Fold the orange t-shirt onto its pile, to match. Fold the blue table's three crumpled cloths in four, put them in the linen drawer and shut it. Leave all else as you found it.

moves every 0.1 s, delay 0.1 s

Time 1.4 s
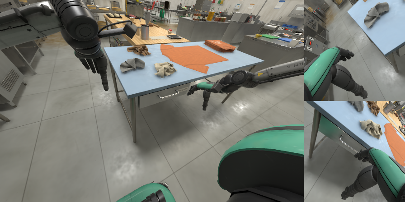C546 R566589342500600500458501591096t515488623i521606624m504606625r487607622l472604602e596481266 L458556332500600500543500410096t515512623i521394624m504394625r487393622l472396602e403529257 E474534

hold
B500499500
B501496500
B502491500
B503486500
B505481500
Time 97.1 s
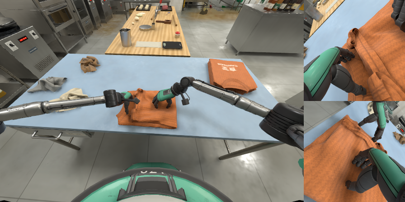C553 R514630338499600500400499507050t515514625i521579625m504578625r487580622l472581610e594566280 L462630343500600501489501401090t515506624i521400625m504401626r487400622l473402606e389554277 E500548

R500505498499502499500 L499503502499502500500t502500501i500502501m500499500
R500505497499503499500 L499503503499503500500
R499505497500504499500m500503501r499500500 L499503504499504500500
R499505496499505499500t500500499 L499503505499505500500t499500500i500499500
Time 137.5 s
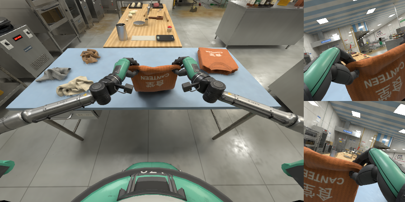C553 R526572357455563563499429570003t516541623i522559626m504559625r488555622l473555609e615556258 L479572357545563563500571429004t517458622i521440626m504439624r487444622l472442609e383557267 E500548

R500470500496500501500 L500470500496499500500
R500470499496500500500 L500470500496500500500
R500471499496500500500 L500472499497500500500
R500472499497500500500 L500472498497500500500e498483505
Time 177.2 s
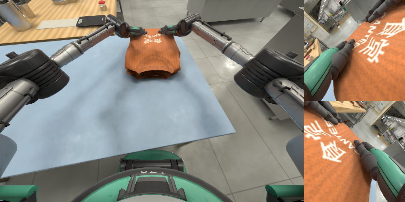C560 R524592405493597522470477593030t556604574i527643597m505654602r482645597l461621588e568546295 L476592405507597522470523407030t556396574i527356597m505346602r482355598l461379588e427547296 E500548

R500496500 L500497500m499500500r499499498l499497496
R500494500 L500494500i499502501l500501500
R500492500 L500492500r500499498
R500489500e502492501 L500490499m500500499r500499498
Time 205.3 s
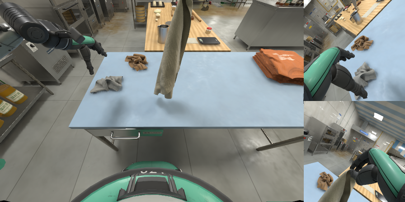C553 R521510345464575555476435572000t517546621i521558624m504556624r487553622l473556609e604548279 L438563352504599517475517405096t515512623i521398626m504394625r487393621l472395602e377547260 E500548

hold
hold
hold
L501500499500501500500t500497501i500499500m500502500r500503500l500501501
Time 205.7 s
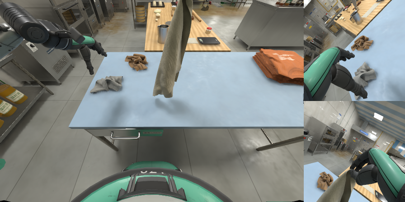C553 R521510345464575555476435572000t517546621i521558624m504556624r487553622l473556609e604548279 L438563352504599517475517405096t515512623i521398626m504394625r487393621l472395602e377547260 E500548

L502501499501502499500t500492501i500505500m500508500r500508500l500505503
L503503498502503499500t500488501i500509500m500512500r500512500l500508504
L504505497502504498500t500488501i500510500m500512500r500512500l500508504
L506507497503506497500t500489500i500510500m500512500r500512500l500508504
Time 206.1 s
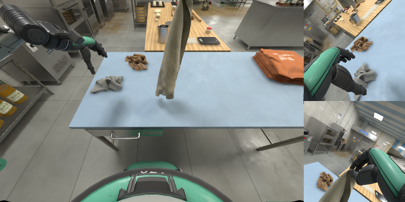C553 R521510345464575555476435572000t517546621i521558624m504556624r487553622l473556609e604548279 L440564352506598518472519406082t515502625i521406626m504404625r488404621l472402606e376546258 E500548

R500500500499500500500 L507508497503507497500t500489500i500510500m500512500r500512500l501507503
L508509496504508496500t500490500i500510500m500512500r500511500l501511502
L510511495505509496500t500498500i500499500m500501500r500504500l500507501
L510512494505510495500t500490499i500503499m500502499r500503500l500506500
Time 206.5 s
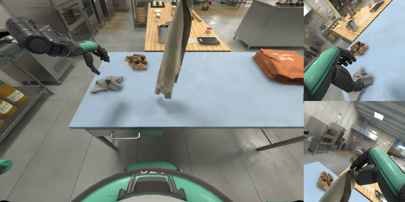C553 R521510345464576555476436573000t517546621i521558624m504556624r487553622l473556609e604548279 L443568350513597522463526411056t515489625i521418626m504418626r488418621l473414610e374546254 E500548

L511513494505511495500t500498500m500502500l500501500
L511514495505512495500t500498500i500504500m500504500l500502500
L512515495506512495500t500495499i500503500
L512515495506512494500t500500499i500501500
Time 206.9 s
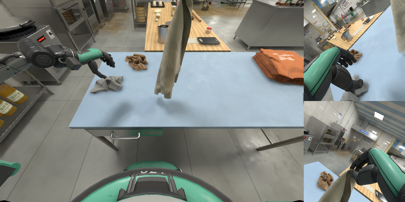C553 R521510345464576555476436573000t517546621i521558624m504556624r487553622l473556609e604548279 L448573349522594526452534419051t515486625i521420625m504420625r488420621l473417610e373546251 E500548

L512515494506512494500t500501500
L512514494506512494500
L512515494506513494500
L512515495506513494500
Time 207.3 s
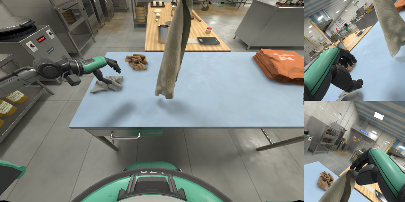C553 R521510345464576555476436573000t517546621i521558624m504556624r487553622l473556609e604548279 L454580346536588529441546434050t515485624i521421625m504421625r488420621l473418610e373548248 E500548

L512515496506512495500
L511514496506511495500
L511513496506511495500
L510512496506511495500
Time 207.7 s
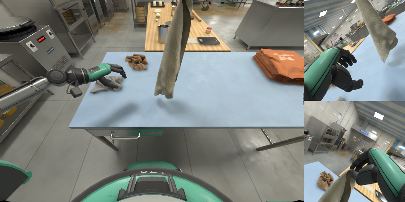C553 R521510345464576555476436573000t517546621i521558624m504556624r487553622l473556609e604548279 L459586344548583529435556449050t515485624i521421625m504421625r488420621l473418610e376558248 E500548

L509511496506510496500
L508510497505509497500
L508509497504508497500
L507508497503506497500
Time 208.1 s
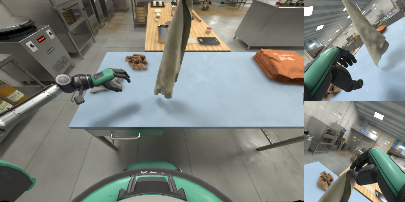C553 R521510345464576555476436573000t517546621i521558624m504556624r487553622l473556609e604548279 L463590343556578528432563462050t515485624i521421625m504421625r488420621l473418610e379566248 E500548

L505506497502505498500
L503504499502504499500
L502502500
L501501500
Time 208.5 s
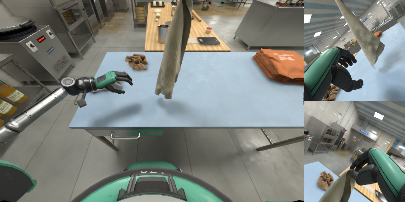C553 R521510345464576555476436573000t517546621i521558624m504556624r487553622l473556609e604548279 L465593342561575526432566470050t515485624i521421625m504421625r488420621l473418610e383571249 E500548

hold
hold
hold
hold
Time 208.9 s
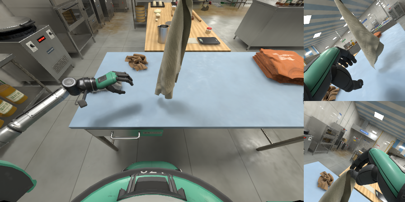C553 R521510345464576555476436573000t517546621i521558624m504556624r487553622l473556609e604548279 L466593342561575526432567470050t515485624i521421625m504421625r488420621l473418610e383571249 E500548

hold
hold
hold
hold
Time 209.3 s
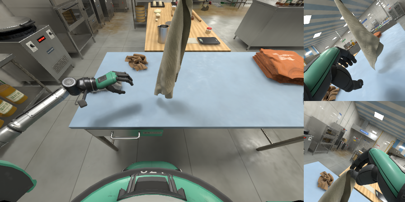C553 R521510345464576555476436573000t517546621i521558624m504556624r487553622l473556609e604548279 L466593342561575526432566470050t515485624i521421625m504421625r488420621l473418610e383571249 E500548

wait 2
R500499499500501500500
R500499499500502500500
R500499499500503501500
R501498499499505501500
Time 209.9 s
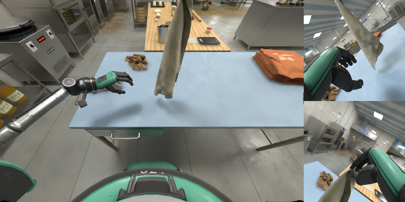C553 R521510345465576555477436573000t517546621i521558624m504556624r487553622l473556609e603547280 L466593342561575526432566470050t515485624i521421625m504421625r488420621l473418610e383571249 E500548

R501498499498507500500
R500498499498508500500
R500498499498510501500
R501497499498511501500
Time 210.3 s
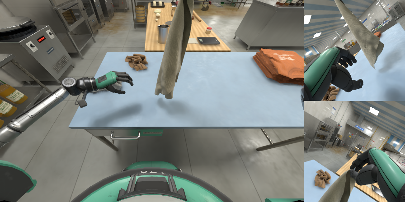C553 R522510345469577556484437576000t517546621i521558624m504556624r487553622l473556609e602546282 L466593342561575526432566470050t515485624i521421625m504421625r488420621l473418610e383571249 E500548

R502498498498512500500
R502498498498513500500
R501497498497514501500
R501497499497514501500
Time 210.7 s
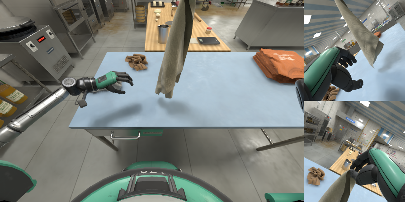C553 R523509344478578559499439580000t517546621i521558624m504556624r487553622l473556609e598542286 L466593342561575526431566470050t515485624i521421625m504421625r488420621l473418610e383571249 E500548

R501497499497515501500
R502497499496516501500
R502496499496516501500e482482512
R501497499496516500500e486478509
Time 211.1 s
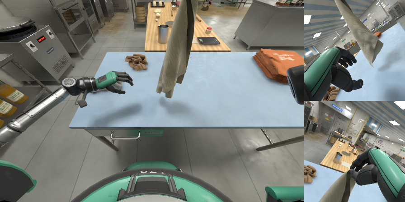C553 R524508344491581558520444581000t517546621i521558624m504555624r487553622l473556609e589535293 L466593342561575526431566470050t515485624i521421625m504421625r488420621l473418610e383571249 E500548

R500497498497516500500e493465503
R500496498497516501500e505445492
R502496499497516501500e506434483
R504495499496517501500e501437481
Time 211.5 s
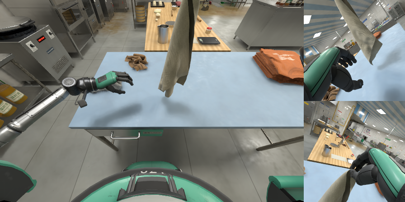C553 R525507343504583555540448576000t517546621i521558624m504555624r487553622l473556609e589514290 L466593342561575526432566470050t515485624i521421625m504421625r488420621l473418610e383571249 E500548

R503496498496516501500e494445481
R502497499497515501500e490454482
R502495500497514501500e488460483
R502496500497513501500e485466485
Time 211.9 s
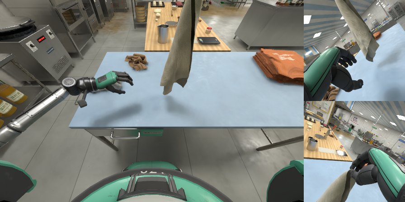C553 R526506343514586550555452568000t517546621i521558624m504555624r487553622l473556609e587498284 L466593342561575526432567470050t515485624i521421625m504421625r488420621l473418610e383571249 E500548

R501497499498512501500e484472487
R501497499498511501500i500493498e484477489
R501497499498510501500e485481491
R501497499498509501500e486484492
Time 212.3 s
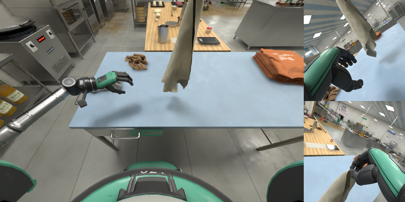C553 R527505343521588543568455558000t517546621i521558624m504555624r487553622l473556609e580485279 L466593342561575526432567470050t515485624i521421625m504421625r488420621l473418610e383571249 E500548

R501498500498508500500e488488493
R501499500499506500500e490491494
R501499500499504500500
Re495494496
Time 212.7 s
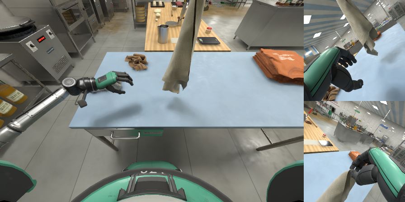C553 R528504342525589538575457551000t517546621i521558625m504555624r487553622l473556609e575480276 L466593342561575526432566470050t515485624i521421625m504421625r488420621l473418610e383571249 E500548

R500499500500501500500
R500499499
hold
hold
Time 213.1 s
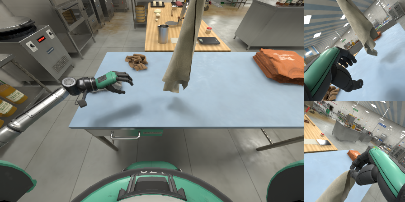C553 R528504342526589538576457550000t517546621i521558625m504555624r487553622l473556609e573478275 L466593342561575526432566470050t515485624i521421625m504421625r488420621l473418610e383571249 E500548

hold
hold
hold
hold
